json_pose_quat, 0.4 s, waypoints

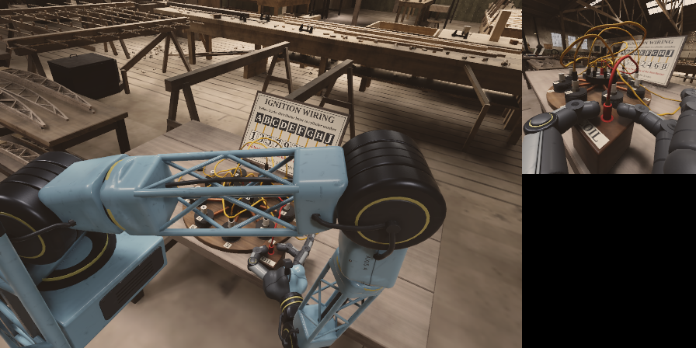R 465 -231 940, 75 66 0, 66 -75 0, 25, tips 0 -26 158, 30 119 162, 0 22 160, -30 115 165. Base. Camera -121 -454 1621, 75 35 -56, 46 -88 6
{"arm": {"position": [0.465, -0.231, 0.940], "rotation": [0.248, -0.662, -0.251, -0.661], "gripper": 0.025, "thumb": [0.000, -0.026, 0.158], "index": [0.030, 0.119, 0.162], "middle": [0.000, 0.022, 0.160], "ring": [-0.030, 0.115, 0.165]}, "base": [0.000, 0.000, 0.000]}

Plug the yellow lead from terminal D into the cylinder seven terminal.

{"arm": {"position": [0.444, -0.248, 0.945], "gripper": 0.024, "thumb": [0.000, -0.025, 0.158], "index": [0.030, 0.125, 0.157], "ring": [-0.030, 0.123, 0.159]}}
